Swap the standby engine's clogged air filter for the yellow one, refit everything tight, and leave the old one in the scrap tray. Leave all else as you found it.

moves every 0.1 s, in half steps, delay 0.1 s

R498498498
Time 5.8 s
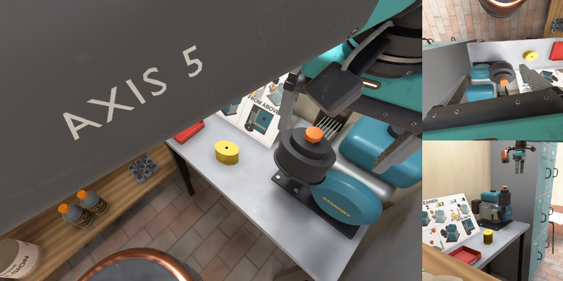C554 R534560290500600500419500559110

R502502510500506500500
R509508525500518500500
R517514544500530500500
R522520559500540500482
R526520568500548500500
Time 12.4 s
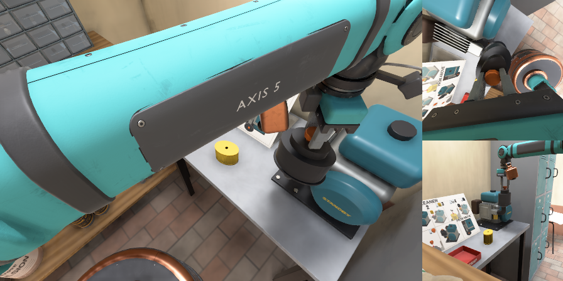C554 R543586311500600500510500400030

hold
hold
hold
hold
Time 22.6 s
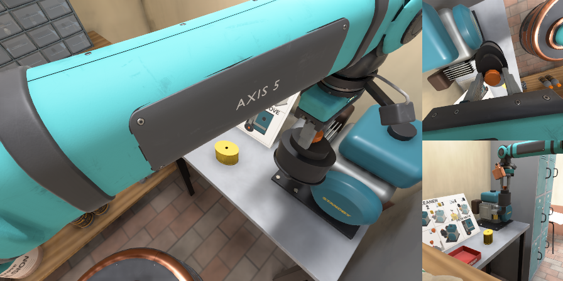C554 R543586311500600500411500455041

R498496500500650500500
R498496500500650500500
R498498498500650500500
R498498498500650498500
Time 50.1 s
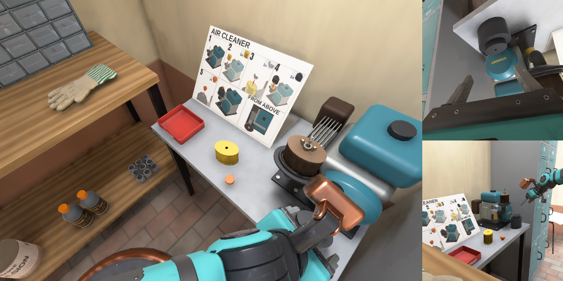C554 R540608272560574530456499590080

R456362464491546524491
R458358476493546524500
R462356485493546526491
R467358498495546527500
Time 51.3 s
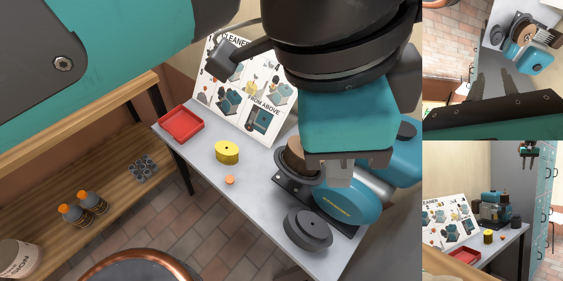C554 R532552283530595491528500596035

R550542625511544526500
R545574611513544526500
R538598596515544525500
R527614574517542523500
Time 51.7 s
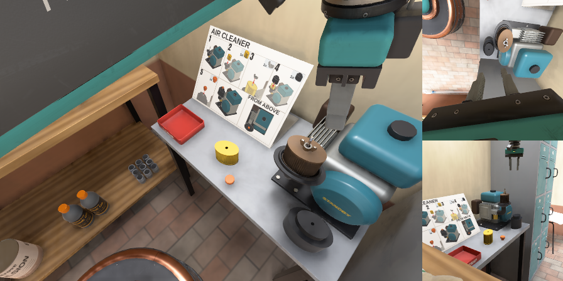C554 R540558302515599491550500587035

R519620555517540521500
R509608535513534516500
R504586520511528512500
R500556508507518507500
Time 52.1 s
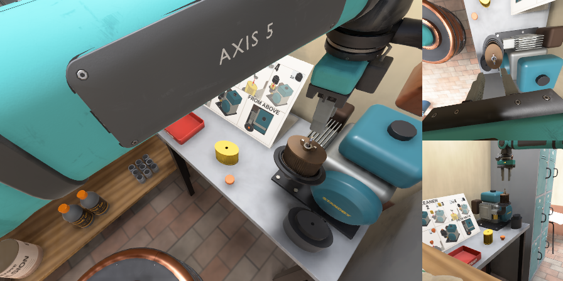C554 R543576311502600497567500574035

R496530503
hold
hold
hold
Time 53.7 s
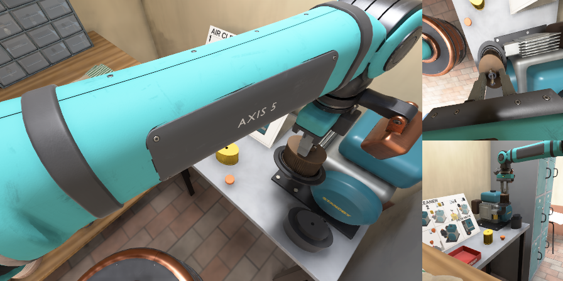C554 R543594311500600500572500569019

hold
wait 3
R498498500500456500500
R498498500500414500500
R498498500500376500500
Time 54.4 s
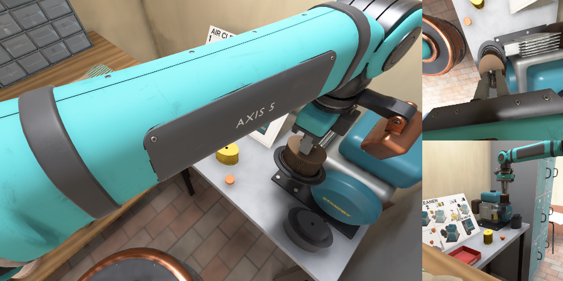C554 R543594311500600500566500575015

R498498500500360500500
R498498500502354500500
R498498500502354502500
R498498500500354502500
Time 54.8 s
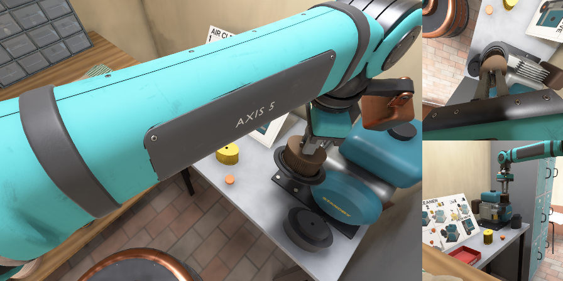C554 R543594311500600500498500600015

R498498500500354500500
R498498500502354500500
R498498500502354500500
R498498500502354502500
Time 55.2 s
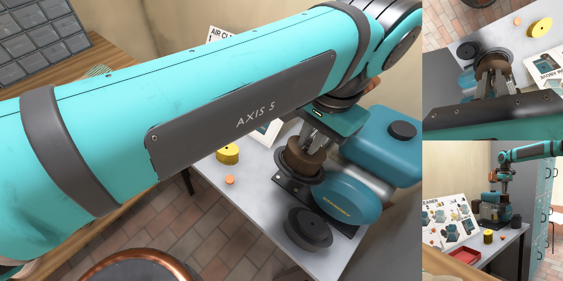C554 R543594311500600500428500570015

R498498500500354500500
R498498500500354502500
R498498500500354500500
R498498500500354502500
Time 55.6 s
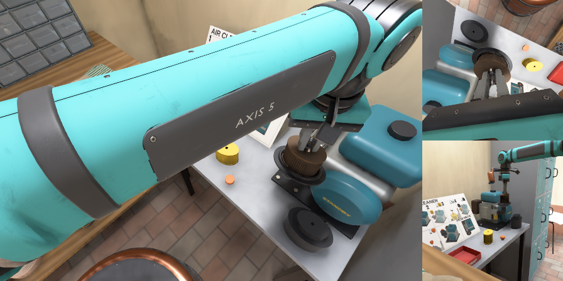C554 R543594311500600500400500499015

R498498500500360502500
R498498500500396502500
hold
R498498500500474500500
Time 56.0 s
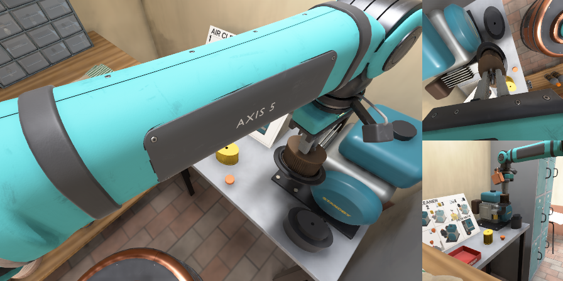C554 R543594311500600500424500435015

hold
hold
hold
R498498500500502500531
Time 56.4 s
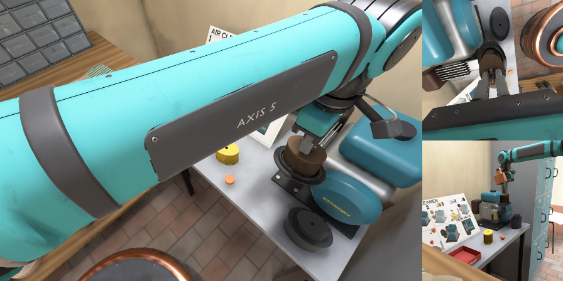C554 R543594311500600500428500430015

hold
hold
hold
R496498499500508500500
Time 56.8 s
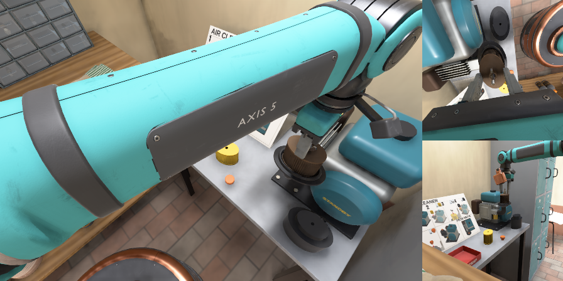C554 R543594312500600500428500431046

R498498498500544500500
R498498498500586500500
R498496498500620500500
R498496498500638500500
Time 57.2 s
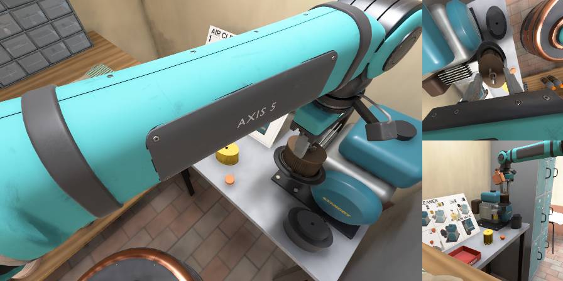C554 R543594312500600500413500451046

R498498498500644498500
R498498500500646498500
R498498500500646498500
R496496501500646500500
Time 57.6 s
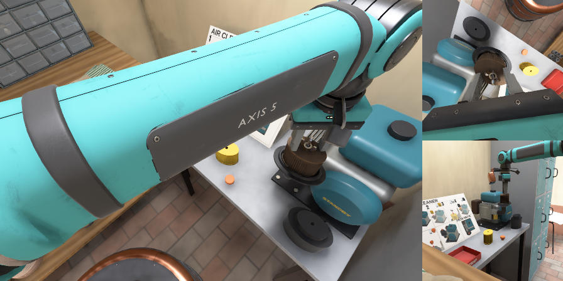C554 R543594312500600500403500525046

R496498499500646500500
R498498498500646500500
R498498498500646498500
R498496498500646498500
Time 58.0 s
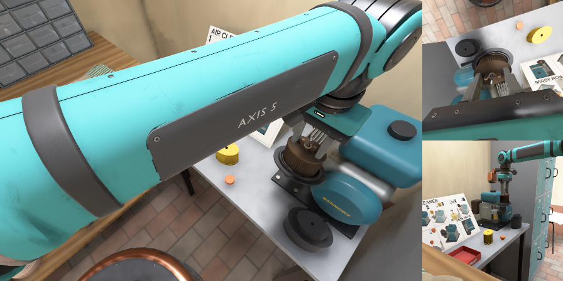C554 R543594312499600500449500586046

R498496500500646498500
R498496500500646500500
R498498500500646500500
R498498498500638500500
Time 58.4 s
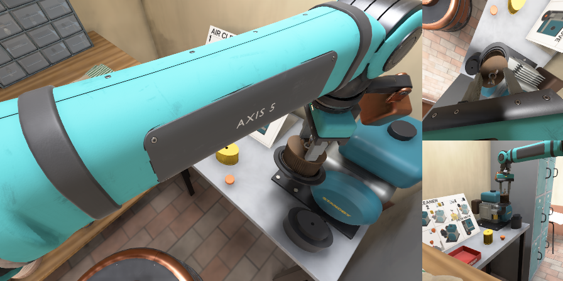C554 R543594312500600500525500597046

R496498499500602500500
hold
hold
R498498500498508500461
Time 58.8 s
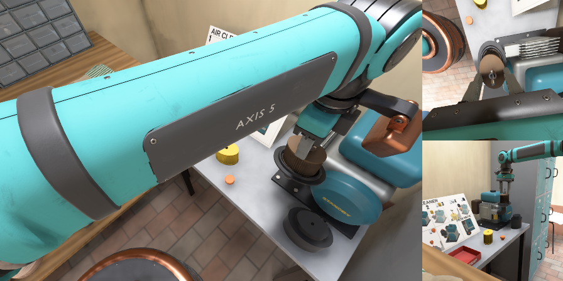C554 R543594311500600501571500571046

hold
hold
hold
R498498498500492500500
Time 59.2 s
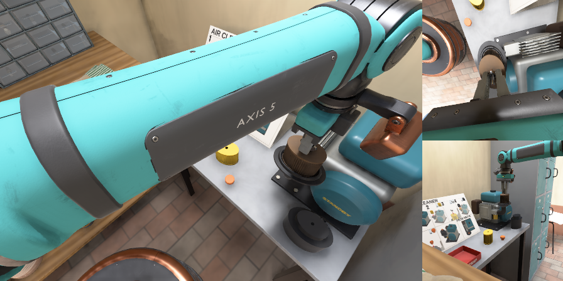C554 R543594312500600500572500569015

R498498498500456500500
R498498498500414500500
R498498500500378500500
R498498500500362500500
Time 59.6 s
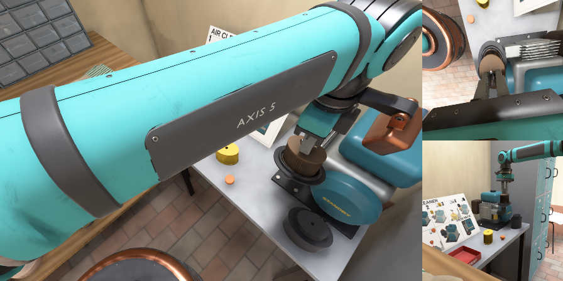C554 R543594312500600500552500585015

R498498500502356500500
R498498500502356500500
R498498500502354500500
R498498500502354500500
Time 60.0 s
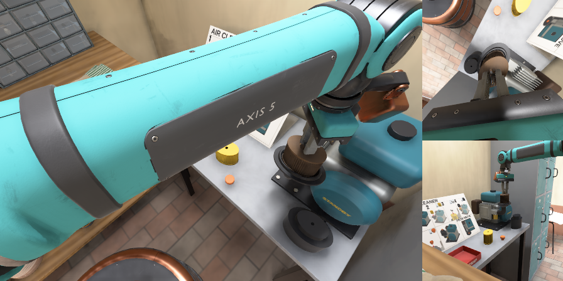C554 R543594311500600500479500598015

R498498500502354500500
R498498500500354500500
R498498500500354500500
R498498500500354500500
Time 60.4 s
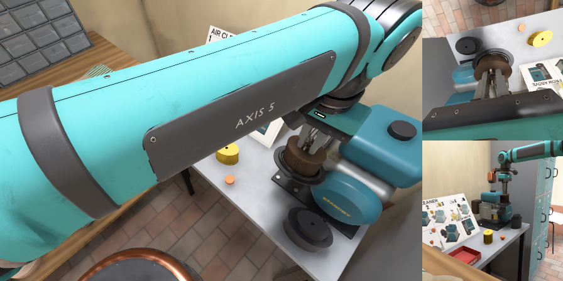C554 R543594311500600500416500554015

R498498500500354502500
R498498500500354502500
R498498500500354502500
R498498500500360502500
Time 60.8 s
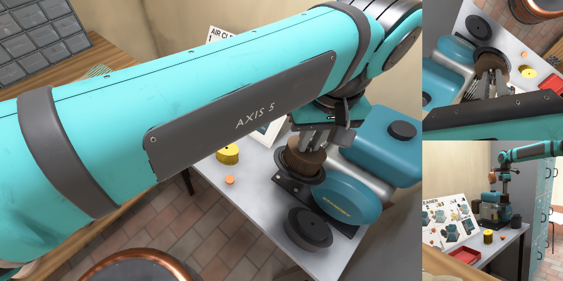C554 R543594311500600500402500479015

R496498501500398500500
R496498501500440500500
hold
hold
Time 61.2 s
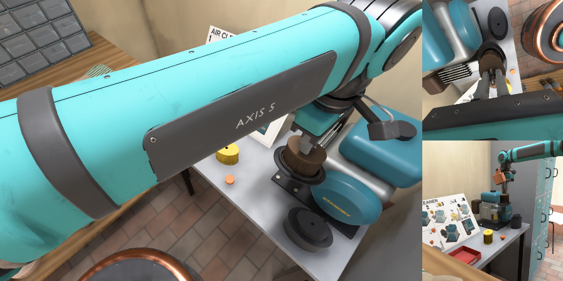C554 R543594311500600500427500432015

hold
hold
R496498501500500502531
hold
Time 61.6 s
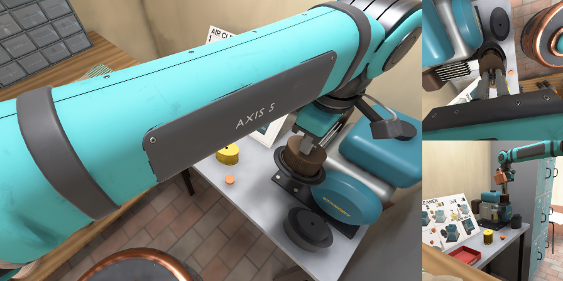C554 R543594311500600500428500431023

hold
hold
R498496498500508500500
R498496498500544498500
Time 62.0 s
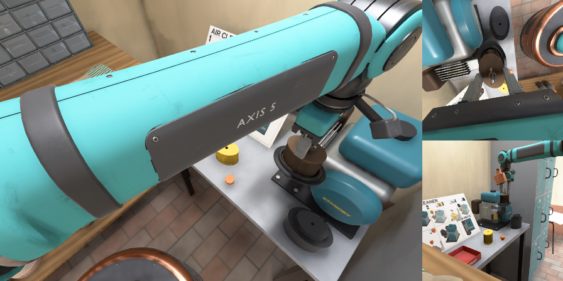C554 R543594312499600500428500431046

R498496498500586498500
R498498500500622500500
R498498500500638500500
R498498500500644500500
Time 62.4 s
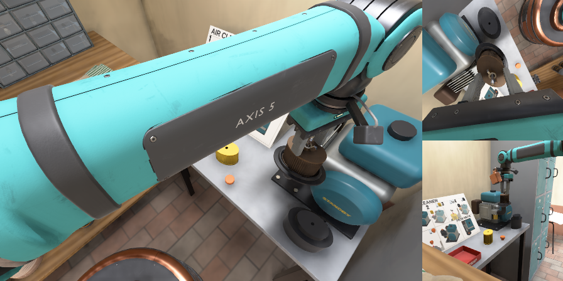C554 R543594312500600500403500477046

R498498498500646500500
R498496498500646498500
R498498498500646498500
R498498498500646498500
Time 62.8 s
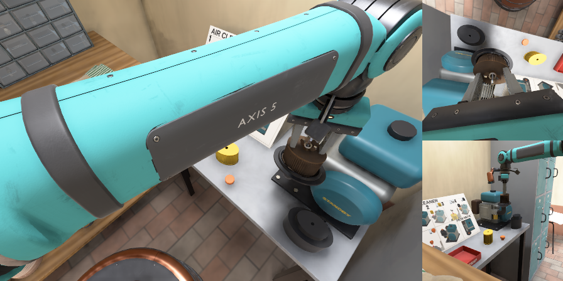C554 R543594311500600500415500552046

R498498500500646500500
R498496500500646500500
R498496500500646500500
R498498498500646498500
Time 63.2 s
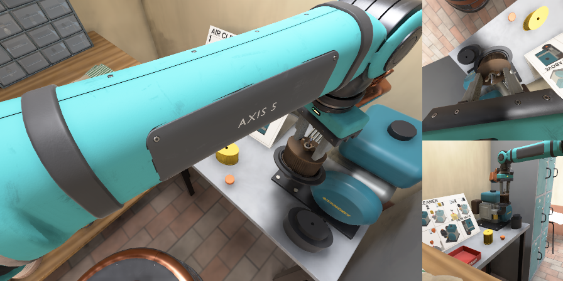C554 R543594312499600500477500597046

R496498499500646498500
R496498499500646498500
R496496501500638500500
R498498500500602500500
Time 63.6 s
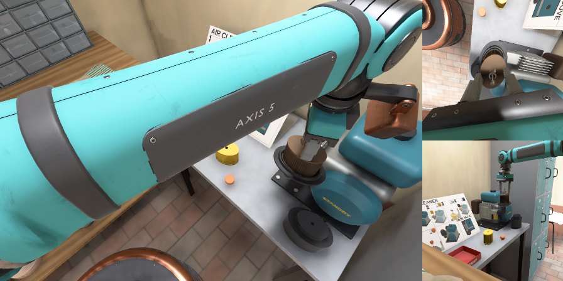C554 R543594311500600500552500586046

R498498500500560500500
hold
R498498498500508500461
hold
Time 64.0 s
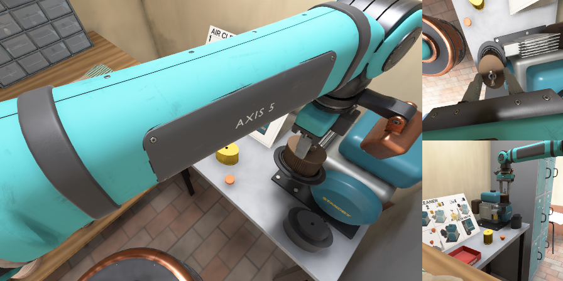C554 R543594312500600500572500569033

hold
hold
R498496500500492500500
R498496500500456500500
R498496500500414500500
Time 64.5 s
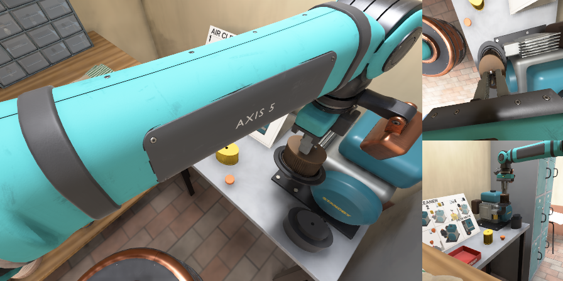C554 R543594312500600500571500570015

R498496500500378500500
R498496500500362500500
R498496500500356500500
R498496500500354500500
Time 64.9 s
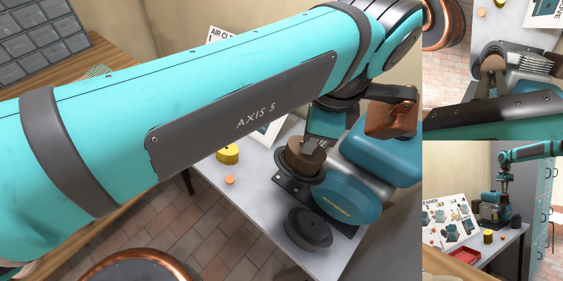C554 R543594311500600500518500598015

R498496500500354500500
R498496500502352500500
R498496500502352500500
R498496500502352500500
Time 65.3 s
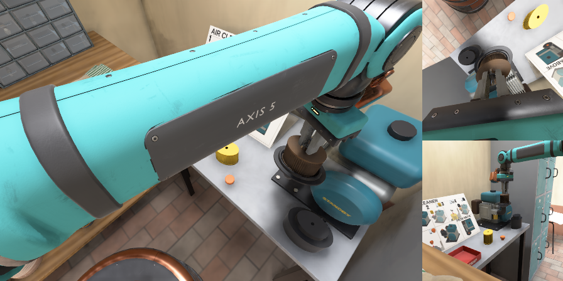C554 R543594311500600500443500583015

R498496500502354500500
R498496500500354500500
R498496500500352500500
R498496500500352500500
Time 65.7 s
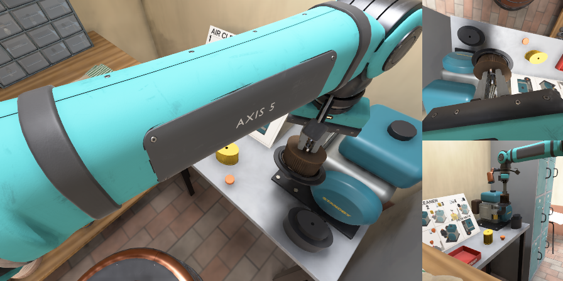C554 R543594311500600500402500519015

R498496500500352502500
R498496500500360502500
R498496500500396502500
hold
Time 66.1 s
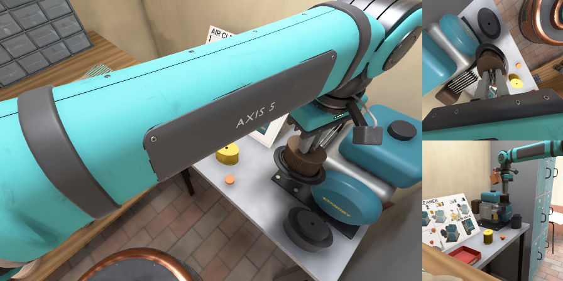C554 R543594311500600500417500445015

R496496501500474500500
hold
hold
hold
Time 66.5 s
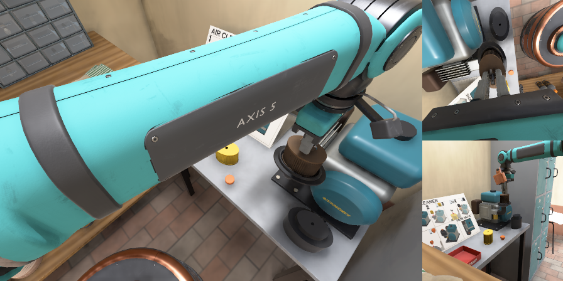C554 R543594311500600500428500431015

R496496501500500500532
hold
hold
hold
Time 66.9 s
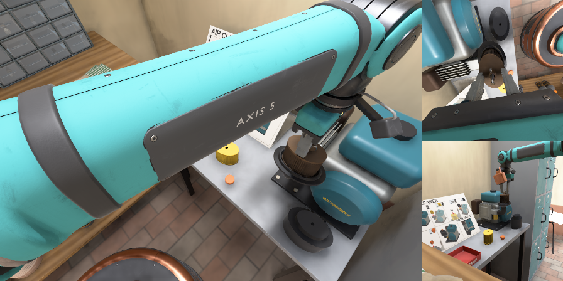C554 R543594312500600500428500431047

R498498498500508500500
R498498498500544500500
R498498498500586500500
R498498500500620500500
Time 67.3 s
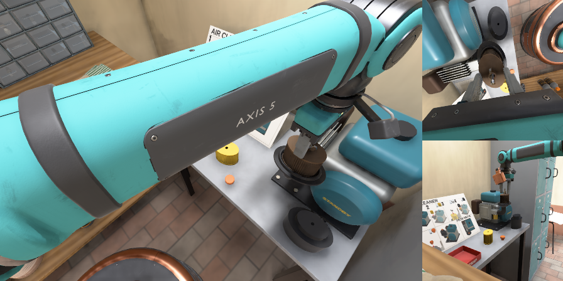C554 R543594311500600500417500444047

R498498500500638500500
R498498500500644498500
R498498498500646498500
R498496498500646498500
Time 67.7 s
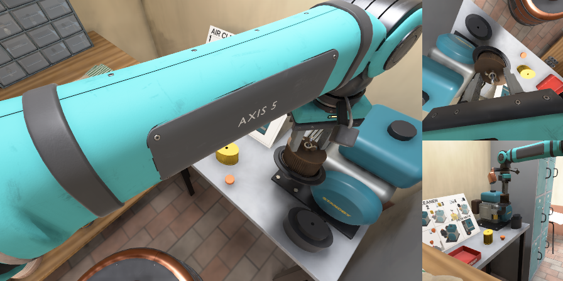C554 R543594312500600500401500516047

R498496498502646498500
R498496498502646498500
R498498498500646500500
R498498500500646500500
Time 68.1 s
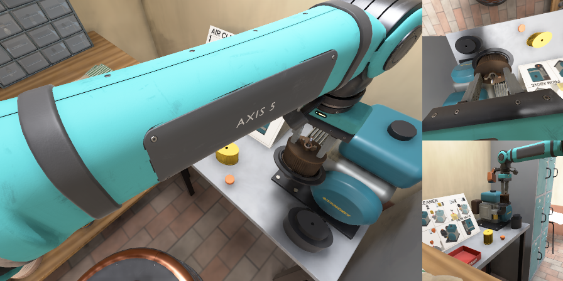C554 R543594311500600500441500581047

R498498500500646500500
R498498500500646500500
R496496499500646500500
R498498498500646500500
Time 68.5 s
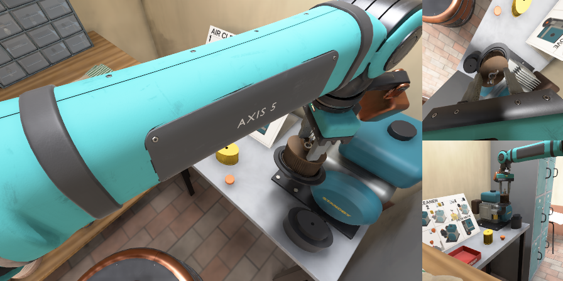C554 R543594312500600500516500599047

R498498498498638500500
R498498500498602500500
hold
R498496500500524498500
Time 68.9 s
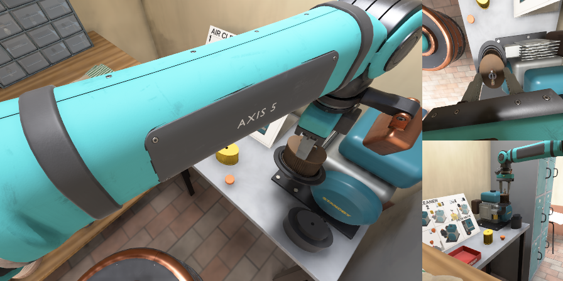C554 R543594312500600500570500572047

R498496498500508498460
hold
hold
hold
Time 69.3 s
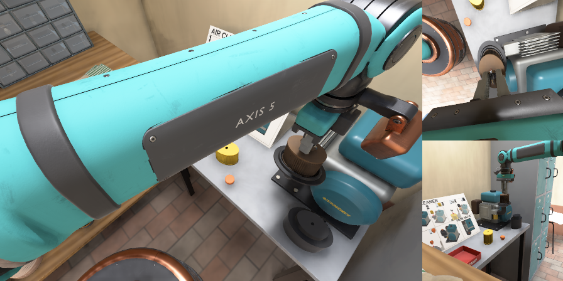C554 R543594311500600500572500569015

R498498500500492500500
R498498500500456500500
R498498500500414500500
R498498500500380500500
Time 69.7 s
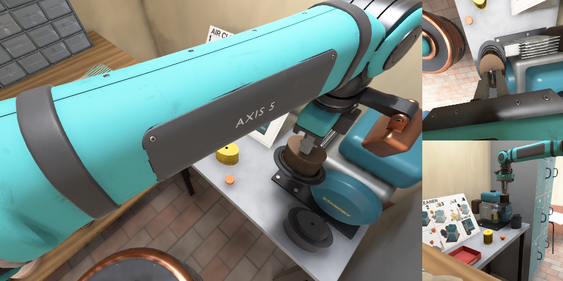C554 R543594311500600500559500581015

R498498500500362500500
R498498500500356500500
R498498500500354500500
R498498500500354500500
